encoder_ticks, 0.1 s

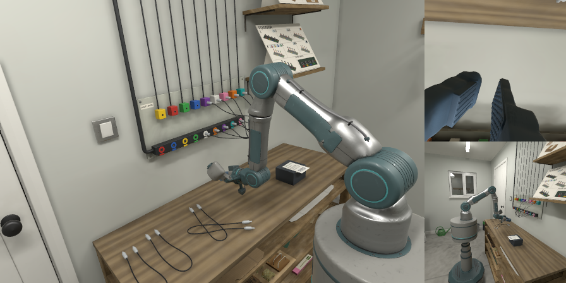R joints 9 52 123 -7 -67 15, 680 -79 143, 95 -5 -31, 12 97 23, 17. Torso joints 247. Base. Camera -81 679 716, 67 -66 -35, -72 -69 -9
2154,2640,3447,1972,1285,2214,17,247,0,0,2048

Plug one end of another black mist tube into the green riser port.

2102,2611,3418,2008,1454,2251,17,247,0,0,2048
